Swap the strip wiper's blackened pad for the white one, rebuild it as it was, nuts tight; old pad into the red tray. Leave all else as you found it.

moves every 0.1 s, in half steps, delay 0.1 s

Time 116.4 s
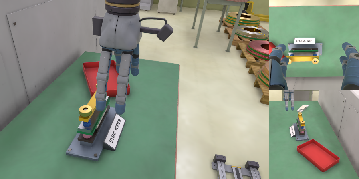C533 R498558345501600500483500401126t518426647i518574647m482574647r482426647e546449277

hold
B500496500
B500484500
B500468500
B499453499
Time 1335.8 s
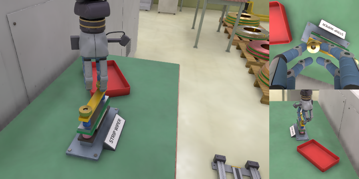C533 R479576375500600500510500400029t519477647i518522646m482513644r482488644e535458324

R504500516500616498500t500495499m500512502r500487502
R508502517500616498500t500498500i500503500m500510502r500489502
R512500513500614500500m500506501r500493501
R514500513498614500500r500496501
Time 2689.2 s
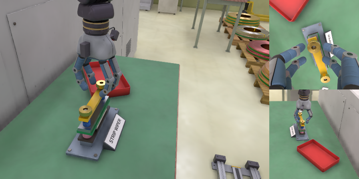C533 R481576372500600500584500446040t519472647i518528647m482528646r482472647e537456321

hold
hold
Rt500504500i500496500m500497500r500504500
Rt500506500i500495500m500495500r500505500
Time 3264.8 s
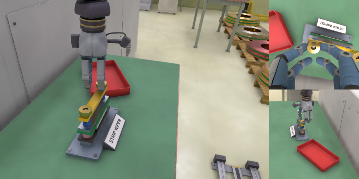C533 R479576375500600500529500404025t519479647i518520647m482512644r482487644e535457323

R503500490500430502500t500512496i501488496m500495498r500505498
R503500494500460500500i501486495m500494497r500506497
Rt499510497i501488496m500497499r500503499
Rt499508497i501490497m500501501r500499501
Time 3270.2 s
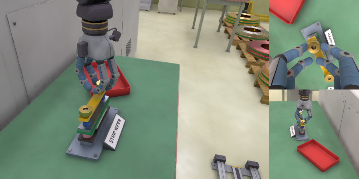C533 R481576372500600500586500448024t518480646i518520646m482509642r482491642e537456321

R510500497500438500500t500511497
R514500498500414500500t500512496i500484494m500497499r500502499
R516500498502394500500t499511496i500485495m500499500r500501500
R518500502502384500500t499510496i500486495m500501500r500499500
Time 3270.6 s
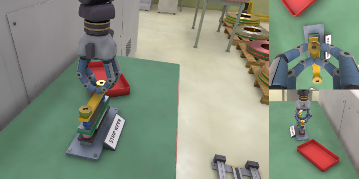C533 R483576372500600500600500494024t520480647i518520646m482507642r482493642e538455321

R518500502500380500500t499509497i500488496m500502501r500498501
R515498508500380500500t499508497m500502501
R513500511500382500500t499509497i501487496m500501500
R510500515502382502500t499509497i501486496m500499500r500501500
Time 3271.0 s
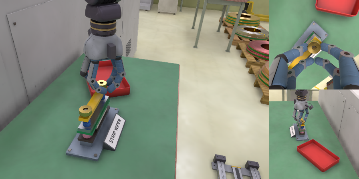C533 R487576372500600500572500569024t519480646i518521646m482509643r482491643e540455321

R506500517500380502500i501486496
R504498518500380500500i501485495
R500500518502382500500i501486495
R500500516502382500500t500508497i501487496m500501500r500499500
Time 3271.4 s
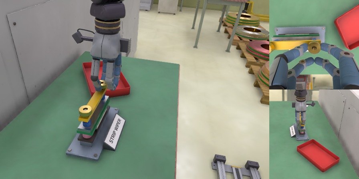C533 R487576376500600500498500600024t519480646i518521646m482508643r482492643e540455323

R494500517500380500500t500507498i501489497m500502501r500498501
R490500515500380500500i501489497m500503501r500497501
R489500513502380500500i501490497m500503501
R485500508502380500500t499506498i501490497r500498501
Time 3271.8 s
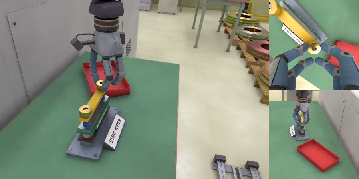C533 R487576379500600500432500574024t519480647i518521646m482509643r482491643e539456325

R483500506502380500500i501490497
R482500504500382500500i501490497r500499500
R482500500500382500500i501491497m500501500r500499500
R482498498500382502500t499507498i501490497m500500499r500500499
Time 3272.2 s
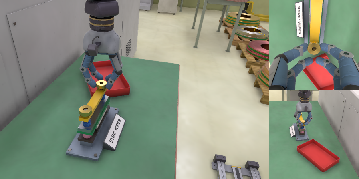C533 R483576380500600500401500490024t519480647i518520646m482511644r482489644e537458326

R483500492500382502500i502490497m500499500
R485498490502380502500t499510497i502487496m500497499r500503499
R486500487502380500500t499512495i502486494m500495498r500505498
R492500483502382500500i502486495
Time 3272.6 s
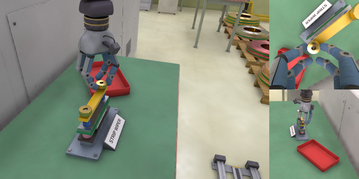C533 R480576378500600500440500420024t519479647i518520646m482510643r482490643e535458325

R492500485502382502500t499511496i502487495m500498499r500502499
R500498482500382502500i502487496
R500498482500384500500t499512496i502485495m500498500r500502500
R502500484500404500500i502485495
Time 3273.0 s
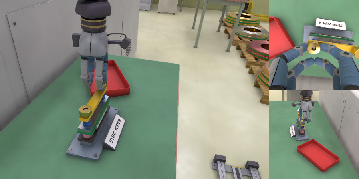C533 R479576375500600500518500402024t519480647i518520646m482507642r482492642e536457323

R503500490500428500500i502485494m500498499
R501500494500460500500i502485495m500499499
Rt500511497i502487496r500500499
Rt500510497i502488496m500501501r500499500
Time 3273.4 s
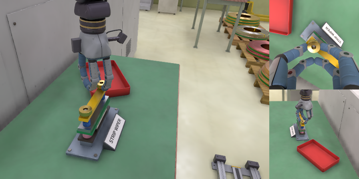C533 R479576373500600500558500418024t518480647i518520646m482507642r482493642e536457322

Rt500509497i502489496m500502501r500498500
Rt500507498i502492498r500499501
R500500500500504500500t500502499i501497499m500500499r500501500
R500500502500512500500t499500500i500501500m500499499r500501500
R498500504500528500500t500499500r500500499
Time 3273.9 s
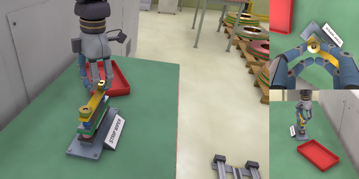C533 R479576373500600500556500417025t519479647i518520646m482508642r482492643e536457322

R497500506500546500500i500501500m500501500r500499500
R497500510500576500500t500499500r500498500
R498500514500600500500t500497500i500503500m500504501r500496501
R500502518498614500500t500494499i500506500m500511502r500489502
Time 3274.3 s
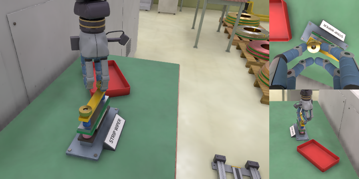C533 R479576375500600500518500402029t519477647i518522646m482509642r482491642e535458323

R502502518498618500500t500493499i500507500m500515503r500485503
R506500517498620500500t500497499i500504500m500515503r500486503
R510500515500620500500r500490502
R514500513500620500500t500501500m500506502r500494501
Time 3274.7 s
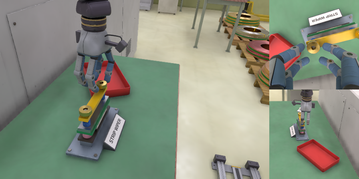C533 R479576378500600500449500414041t519471646i518528647m482521645r482479645e535458325

R515500508498618500500
R517500506498618500500m500502501r500498501
R519500504498620498500
R518500500498620498500
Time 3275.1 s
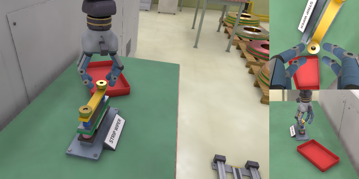C533 R483576380500600500400500490040t519472646i518528647m482527647r482473646e537458326

R518500496500618500500
R515500490500618500500
R515500488500620500500
R511500487498620500500
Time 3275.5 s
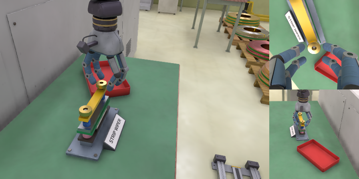C533 R486576379500600500426500567040t519472646i518528647m482527647r482472647e539456324

R508500485498612500500
R505500489498572500500
R502500496500530500500
hold
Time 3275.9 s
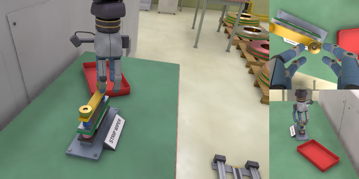C533 R488576377500600500478500598040t519472646i518528647m482527647r482472647e540455323

hold
Rt500501500i500498500m500498500r500502500
Rt500504500i500495500m500495500r500505500
Rt500508500r500505500
Rt500504500i500495500m500495500r500505500
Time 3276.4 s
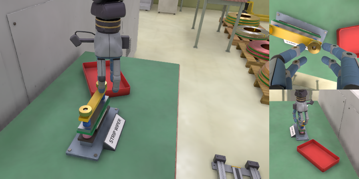C533 R488576377500600500481500598033t519476646i518524647m482524647r482476647e540455323

Rt500504500i500495500m500495500r500505500
Rt500504500i500495500m500495500r500505500
Rt500501500i500497499m500498499r500503499
Rt500505498i500491497m500493497r500507497
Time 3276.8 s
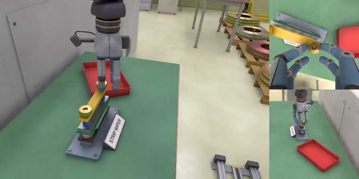C533 R488576377500600500481500598027t519479647i518522647m482519646r482481647e540455323

Rt500509497i500485495m500488495r500512495
Rt500510496i500484494m500487495r500513495
R500500500500498500500t500511496i500483494m500489496r500511496
R500500500500490500500t500511496i500482494m500494498
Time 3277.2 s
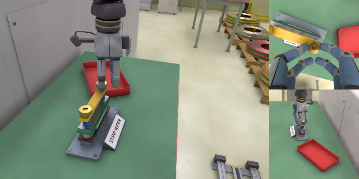C533 R488576377500600500481500598024t519480646i518521646m482508642r482492642e540455323

R498500502500478500500r500503499
R499500506500458500500
R497500508500438500500
R493498511502418500500
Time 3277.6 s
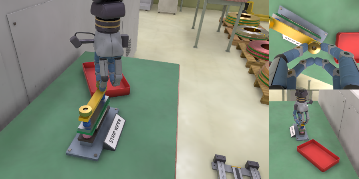C533 R487576378500600500455500589024t519481646i518520646m482507641r482493642e540456324

R491498511502402500500
R489500511500392500500
R487500508500390500500
R487500508502392500500
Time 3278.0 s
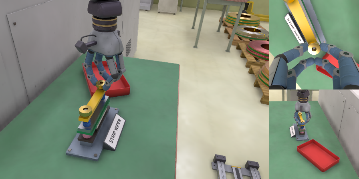C533 R485576379500600500412500547023t520481646i518520646m482507642r482493642e539457325

R485500506502392500500
R484500502502392500500
R484500500500390502500
R484498500502390502500
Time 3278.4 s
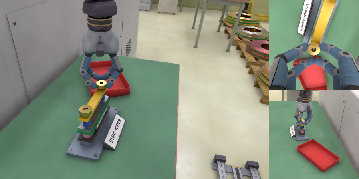C533 R482576379500600500406500465022t520481646i518519646m482507642r482493642e536458325

R483500496502392500500i501485494
R485498492502392500500i501484494
R490500487500390500500i501484494
R492498485500390502500i501484494
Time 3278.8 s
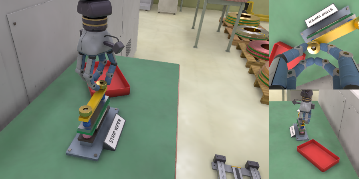C533 R480576378501600500447500415023t520480646i518519646m482507642r482493642e535458325

R492500485500392502500t498512496i502484494
R498500482502392500500i502484494
R498500484502394502500i502485494
R502500486500408500500i502484494
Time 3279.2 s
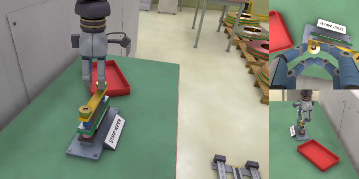C533 R479576375500600501529501404024t519479646i518519646m482507642r482493642e535457323

R505500489500430500500i502484495
R505500495500460500500i502484494
Ri502484495
Ri502485494
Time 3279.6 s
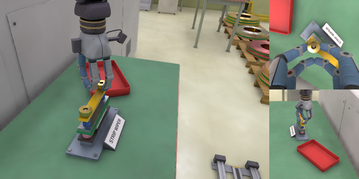C533 R479576373500600500558500418024t518480646i518519646m482507642r482493642e536457322

Ri502484495
Rt500510497i501488496m500498500
R500500500500506500500t500503499i500496499m500499500r500501500
R500500502500514500500t500499500i500501500m500501500r500499500
R498500504500528500500
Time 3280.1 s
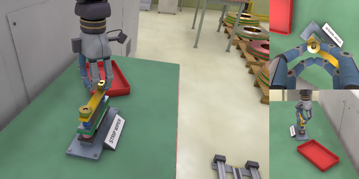C533 R479576373500600500554500416026t519478647i518520646m482507642r482493642e536457322

R497500506500544500500t500499500i500501500m500501500r500499500
R497500510500572500500i500501500m500501500r500499500
R498500514498598500500t500497500i500503500m500503500r500497500
R500500518498612500500t500493500i500506500m500512502r500489502
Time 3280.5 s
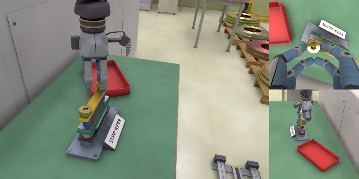C533 R479576375500600500510500400029t518477647i518522647m482508642r482491642e536457323

R502500518498616498500m500516504r500484504
R506500515500616498500t500496500m500515504r500485504
R510502515500616500500t500501500m500510503r500489503
R512500513500616500500i500501500m500506501
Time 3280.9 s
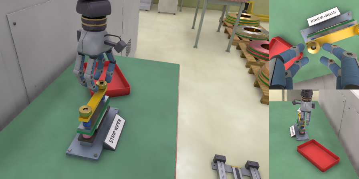C533 R480576378500600500443500418041t518471647i518527647m482523646r482477646e535458325

R515500510498616500500t500501500
R515500506498616500500r500498500
R517500504500616500500
R518502500500616500500
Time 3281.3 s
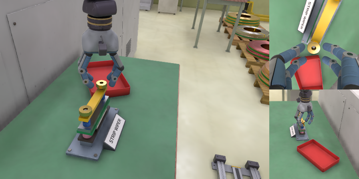C533 R483576380500600500400500496040t518472647i518528647m482527646r482472646e537458326

R518500496498616500500
R515500492498616500500
R515500490498616500500
R513500486500616500500
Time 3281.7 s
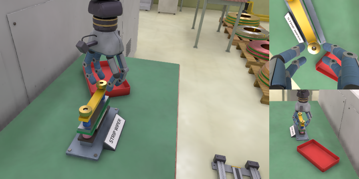C533 R486576379500600500421500562040t518472647i518528647m482527646r482472646e539457325

R508500485498616498500
R504500483498616498500
R502500484498616500500
R500500482500616500500
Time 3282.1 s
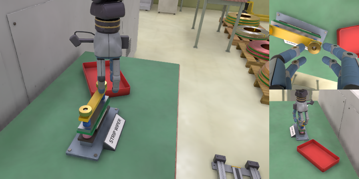C533 R488576376500600500501500600040t518472647i518528647m482527646r482472646e540455323

R496500482500616500500
R492500485500616500500
R488500487498616500500
R485502490498616500500
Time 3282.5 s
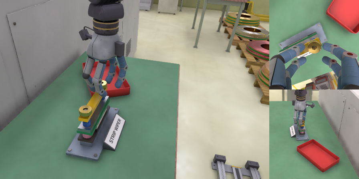C533 R487576373500600500566500575040t518472647i518528647m482527646r482472646e540454321

R485500492498616500500
R483500494500616498500
R484500498498616498500
R482502502498616500500
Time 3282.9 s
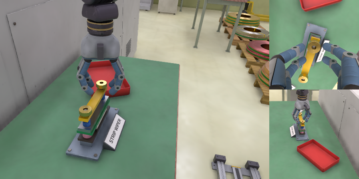C533 R483576371500600500600500493040t518472647i518528647m482527646r482472646e538455321

R484500504500608500500
R488500503500570500500
R496500502500530500500
hold
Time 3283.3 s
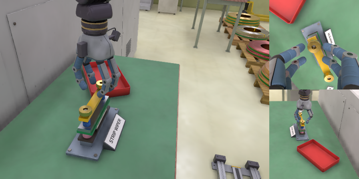C533 R481576372500600500583500445040t518472647i518528647m482527646r482472646e537456322

R500500500
Rt500502500i500498500m500499500r500501500
Rt500505500i500495500m500496500r500505500
Rt500505500r500508500
Rt500505500i500495500m500496500r500505500
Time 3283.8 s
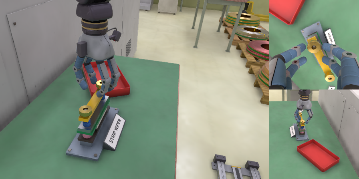C533 R481576372500600500583500444034t518475647i518525647m482526646r482474646e537456322

Rt500505500i500495500m500496500r500505500
Rt500505500i500495500m500496500r500504500
Rt500501500i500499500m500496500
Rt500503499i500497499m500499500
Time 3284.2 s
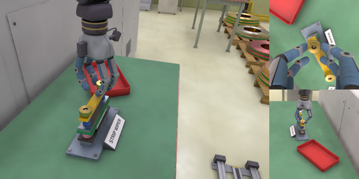C533 R481576372500600500583500445027t518479647i518522647m482521646r482480646e537456322

Rt500507498i500490497m500493498r500507498
Rt500512496i500484494m500488495r500513495
R500500500500498500500t500513495i500482493m500486494r500514494
R502500500500490500500t500514495i500481493m500489496r500511495
R504500498500478500500i500482494m500495499r500505499
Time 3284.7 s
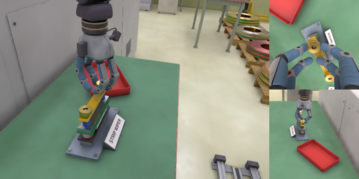C533 R481576372500600500584500445024t518480647i518521646m482510642r482492643e537456322

R506500497500460500500t500512496i500483494r500502500
R510500497500440500500i500484495m500499500r500501500
R514500496500414500500t500510497i500486496m500501501r500499501
R516498498502394500500t499509497i500488496m500503501r500497501
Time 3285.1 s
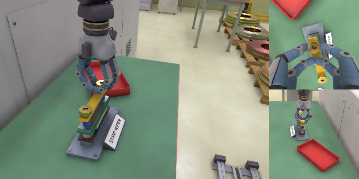C533 R482576372500600500597500475024t519480647i518520646m482508642r482494642e538456321

R518500502502384500500t499508498i500489497m500504502r500496502
R517500504502380500500t499506498i500491498m500505502r500495502
R515500508500380500500i500493498m500505502r500495502
R513500511500380500500t499505498m500505501r500495501
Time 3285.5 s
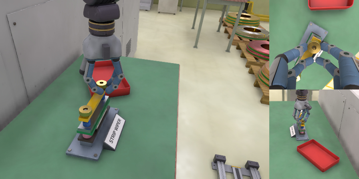C533 R486576372500600500585500553025t519480647i518521647m482512644r482490644e540455321

R510500517500382500500t500504499i501493498m500504501
R508500517500382500500t500505499i501491498m500501500r500499500
R504500518500382502500t500508498i501487496m500495499r500504499
R500498518502380502500t499511496i501484494m500492497r500508497
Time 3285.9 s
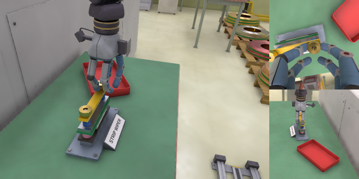C533 R488576375500600500519500598025t519480647i518522647m482516645r482486645e540455323

R498500516502380500500i501485495
R494500517502382500500t499508497i501488496m500499499r500501499
R492500515500382500500t499506498i501491497m500504501r500496501
R489498513500382500500t499505499i501493498m500506503r500494503
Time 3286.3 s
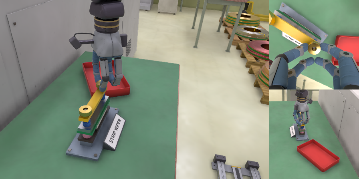C533 R486576378500600500440500580024t519480647i518520647m482509643r482492643e539456324

R485500510502380500500i501493498m500506502r500494502
R483500508502380500500t499507498i501490497m500501501r500499501
R482500504502380500500i501491497
R482500498500382500500i501491498m500499500
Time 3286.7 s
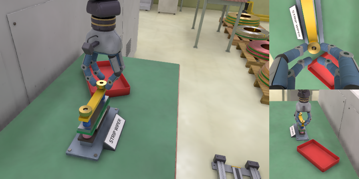C533 R484576380500600500402500520025t519480647i518521647m482515645r482487645e538458326

R481498496500382502500t500507498i501493498r500500499
R483500492500382502500t500506498i501493498m500502500r500498500
R485498490502380502500t500505498i501495498
R486500487502382500500t499505498i501495499m500503501r500497501
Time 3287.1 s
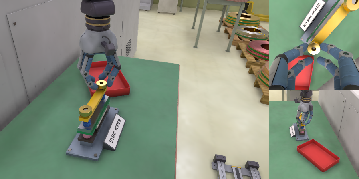C533 R481576379500600500425500434025t519479647i518520647m482514645r482487644e536458325

R490500483502382500500t499506498i501493498m500501500r500499500
R492500483500382502500t499510497i501489497m500495499r500505499
R500500482500382502500t500513496i501485495m500490497r500510497
R502500482502384500500t499514495i501484494m500490496r500510496
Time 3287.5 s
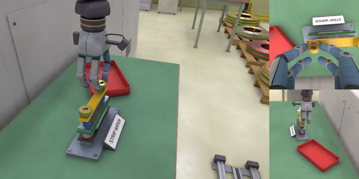C533 R479576376500600500498500400025t519479647i518520647m482514645r482488644e535458324

R504500483502404500500t499512496i501485495m500495498r500505498
R503500488500428500500t499509497i501489497m500502501r500498501
R499500492500460500500t499508497i502492498m500506502r500494502
R500500496500484500500t499506498i502494498m500507502r500493502
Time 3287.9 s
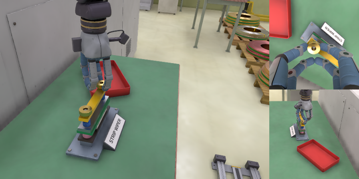C533 R480576373500600500556500417024t519480647i518520647m482509643r482493643e536457322

Rt499505498i502495499m500507502r500493502
Ri502495499
Ri501495498m500501500r500500501
R498500500500506500500t500502499i500498499m500498499r500502499
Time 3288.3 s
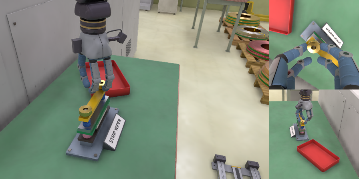C533 R480576373500600500558500419025t518479647i518520647m482516645r482486645e536457322

R498500502500514500500t501500500i500501500
R498500504500528500500t500499500m500499499r500501499
R497500506500546500500t500499500i500501500m500501500r500499500
R497500510498572500500t500499500i500501500r500498500
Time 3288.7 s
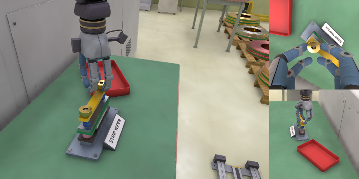C533 R479576374500600500550500413027t519478647i518521647m482514644r482488644e536457322

R498500514498594500500t500497500i500503500m500504500r500496500
R500500516498606500500t500494500i500506500m500509501r500490501
R502500516500608500500i500506500m500511502r500488502
R506500515500610500500m500509502r500489502
